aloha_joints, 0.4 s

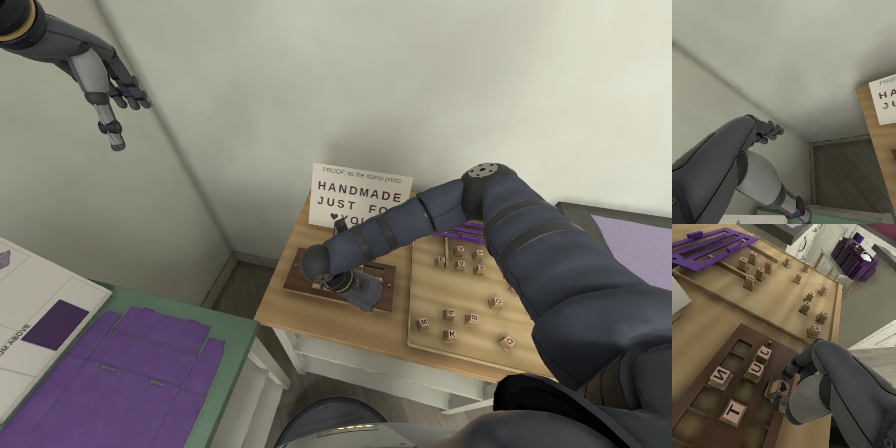R joints 76 20 -114 106 73 -99 -147, 396 -140 49, 25 0 -97, -44 -89 -11, 5, tips 15 32 124, 16 59 125, 7 45 63, -10 42 56, -22 42 51. L joints 99 46 -62 105 73 -101 53, 537 203 474, 0 0 -100, -100 0 0, 96, tips 15 12 123, 21 -106 124, 4 -106 125, -13 -107 122, -28 -104 102. Torso joints 818. Base. Camera 126 -16 664, 63 -13 -77, -21 -98 0
[1.734, 0.803, -1.089, 1.841, 1.281, -1.769, 0.929, 1.00, 0.015, 0.012, 0.123, 0.021, -0.106, 0.124, 0.004, -0.106, 0.125, -0.013, -0.107, 0.122, -0.028, -0.104, 0.102, 1.332, 0.350, -1.993, 1.844, 1.281, -1.734, -2.562, 0.05, 0.015, 0.032, 0.124, 0.016, 0.059, 0.125, 0.007, 0.045, 0.063, -0.010, 0.042, 0.056, -0.022, 0.042, 0.051, 0.818, 0.000, 0.000, 0.000]

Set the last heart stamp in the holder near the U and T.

[1.734, 0.803, -1.089, 1.841, 1.281, -1.769, 0.929, 1.00, 0.015, 0.012, 0.123, 0.021, -0.106, 0.124, 0.004, -0.106, 0.125, -0.013, -0.107, 0.122, -0.028, -0.104, 0.102, 1.319, 0.341, -1.966, 1.728, 1.387, -1.739, -2.738, 0.00, 0.017, 0.047, 0.119, 0.019, 0.044, 0.119, 0.007, 0.045, 0.063, -0.010, 0.041, 0.057, -0.021, 0.042, 0.051, 0.817, 0.000, 0.000, 0.000]
